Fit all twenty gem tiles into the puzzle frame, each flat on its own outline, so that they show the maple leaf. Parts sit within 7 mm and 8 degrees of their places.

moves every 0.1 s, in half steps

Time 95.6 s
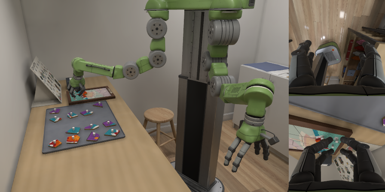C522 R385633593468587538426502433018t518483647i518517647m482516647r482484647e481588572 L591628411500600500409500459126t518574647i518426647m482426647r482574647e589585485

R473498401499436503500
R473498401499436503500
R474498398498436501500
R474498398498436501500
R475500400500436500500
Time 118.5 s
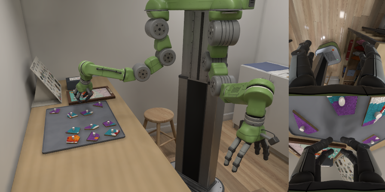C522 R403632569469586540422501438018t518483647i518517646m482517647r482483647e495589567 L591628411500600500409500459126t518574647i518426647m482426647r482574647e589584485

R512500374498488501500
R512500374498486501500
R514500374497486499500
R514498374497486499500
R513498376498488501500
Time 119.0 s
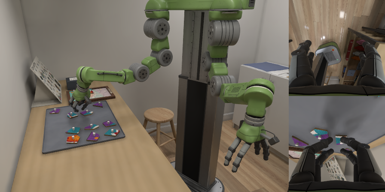C522 R406632535464586536430500429018t518483647i518517646m482517647r482483647e493587557 L591628410500600500409500459126t518574647i518426647m482426647r482574647e589584485

R513500376498488501500
R513500376499488498500
R513500376499486498500
R513500378498486501500
R513502383498488501500
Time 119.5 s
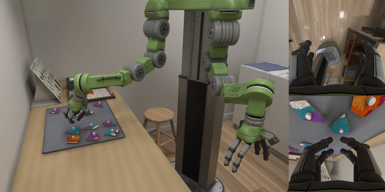C522 R409633502461586532438501422018t518483647i518517646m482517647r482483647e487581541 L591628410500600500409500459126t518574647i518426647m482426647r482574647e589584485

R511504394498488501500
R510506412497490499500
R508510434497492499500
R505514455498494501500
R503514475498496501500
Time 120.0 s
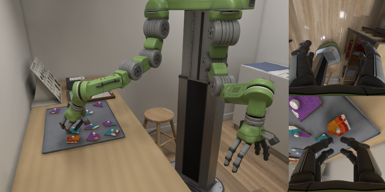C522 R411636483459586529444501417018t518483647i518517646m482517647r482483647e483576527 L591628410500600500409500459126t518574647i518426647m482426647r482574647e589584485

R503508490
hold
hold
R499498503
R499506503
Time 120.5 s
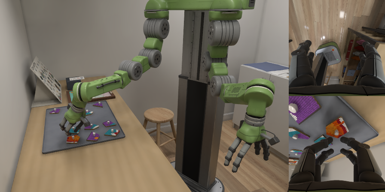C522 R411636482458586528444500417018t518483647i518517646m482517647r482483647e483575526 L591628410500600500409500459126t518574647i518426647m482426647r482574647e589584485

R498520505
R498526505
R497524503
R499518503t500506500i500496500m500495500r500505500
R501512504
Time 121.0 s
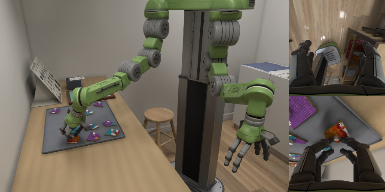C522 R410642482459587528444500417013t518486647i518515646m482515647r482485647e483577526 L591628410500600500409500459126t518574647i518426647m482426647r482574647e589584485

Ri500495500m500495500r500505500
Rt500503499i500497499m500496499r500503499
R501500502t500505497i500493497m500494497r500506497
hold
R501498502t500505498i500493498m500495498r500505498
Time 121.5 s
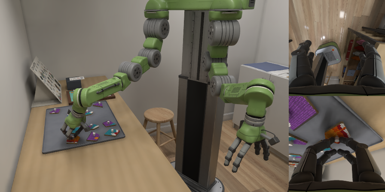C522 R410643483459587528444500417008t518489646i518513646m482508644r482492644e483577526 L591628410500600500409500459126t518574647i518426647m482426647r482574647e589584485

R501492502
R501484502m500498500r500502500
R501476502
R501468504
R501462502
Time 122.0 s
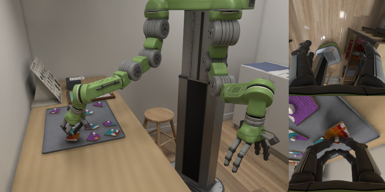C522 R411637483458587528444500417008t518489646i518513646m482507645r482493645e483576526 L591628410500600500409500459126t518574647i518426647m482426647r482574647e589584485

R501468502
R501482502
hold
hold
hold
hold
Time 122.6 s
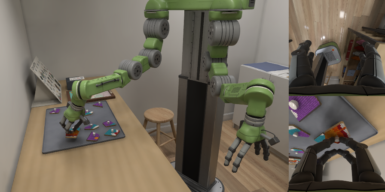C522 R410634482459587528444500417008t518489646i518513646m482507645r482493645e483575526 L591628410500600500409500459126t518574647i518426647m482426647r482574647e589584485

R496488521500492500500
R489476543500482500500
R483476570500474500500
R478484589498470501500
R475492609500464500500
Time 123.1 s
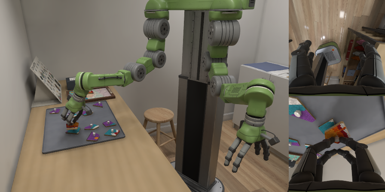C522 R407630495454587520459500409008t518489646i518513646m482507645r482493645e488581539 L591628410500600500409500459126t518574647i518426647m482426647r482574647e589584485

R474494623500458500500
R474496629500454500500
R476500633500454500500
R477500635501454502500
R480500633501454502500
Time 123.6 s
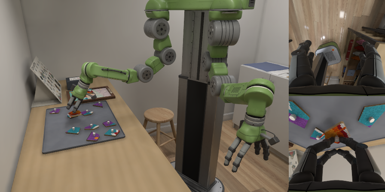C522 R400630527450587500498499400008t518489646i518513646m482507645r482493645e499590562 L591628411500600500409500459126t518574647i518426647m482426647r482574647e589584485

R482500632503454501500
R485500633502454499500
R487500634500454500500
R489500634500452500500
R492500635503452501500
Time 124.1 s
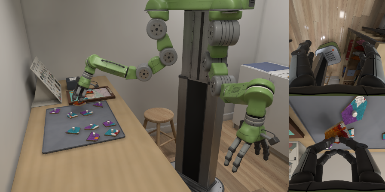C522 R396630565456587477543498410008t518489646i518513646m482507645r482493645e500591573 L591628410500600500409500459126t518574647i518426647m482426647r482574647e589584485

R495498636503454501500
R496498635500454500500
R500498634500454500500
R503498635502454499500
R505500634502456499500
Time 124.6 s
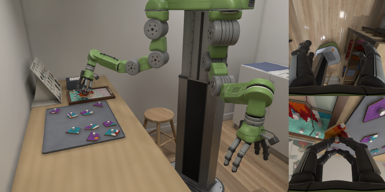C522 R396630596467586462573498432008t518489646i518513646m482507645r482493645e486586588 L591628411500600500409500459126t518574647i518426647m482426647r482574647e589584485

R506502627502458499500
R509508617500460500500
R508512600501466502500
R508518579503474501500
R505524545504484500500
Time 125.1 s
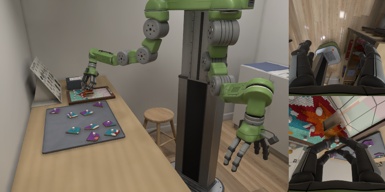C522 R398633624481586452592498460008t518489646i518513646m482507645r482493645e471576608 L590628411500600500409500459126t518574647i518426647m482426647r482574647e589584485

R503528518503492501500
R503518503t500504499i500492497e495512504 Le500498500
R502504499502500499500
hold
hold
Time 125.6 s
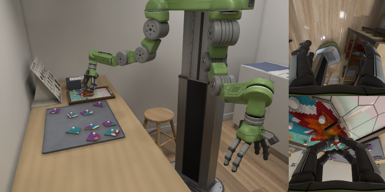C522 R398637626484587453593498464008t518488647i518512646m482507645r482493645e469576610 L590628411500600500409500459126t518574647i518426647m482426647r482574647e589584485

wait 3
R504498499
hold
R502498499
hold
hold
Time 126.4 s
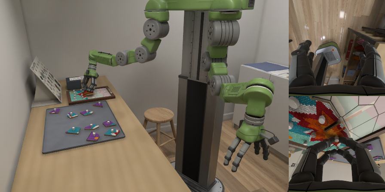C522 R398637626484587453593498463008t518488647i518512646m482507645r482493645e469577609 L590628411500600500409500459126t518574647i518426647m482426647r482574647e589584485

R504500499501502504500
R506502498503504507500
R506506498
R504504499
R502508499
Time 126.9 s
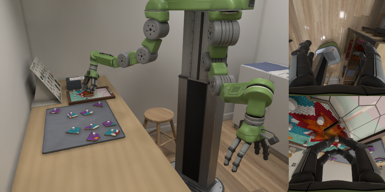C522 R398639626480587454592501462008t518488647i518512646m482507645r482493645e472579608 L591628411500600500409500459126t518574647i518426647m482426647r482574647e589584485

R500510500
R498508501
R496504501
R498502501
R501500502501500502500t500504499i500495498
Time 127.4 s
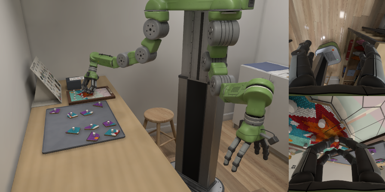C522 R397641626480587454592501462008t518488647i518512646m482507645r482493645e471579609 L590628411500600500409500459126t518574647i518426647m482426647r482574647e589584485

Rt500501500i500498500m500499500r500501500
R502500499t500499500i500501500m500501500r500499500
Rt500499500i500501500m500502500r500498500
Rt500498500i500502500m500502500r500498500
Rt500497500i500502500m500503500r500497500
Rt500496500i500504500m500504500r500496500
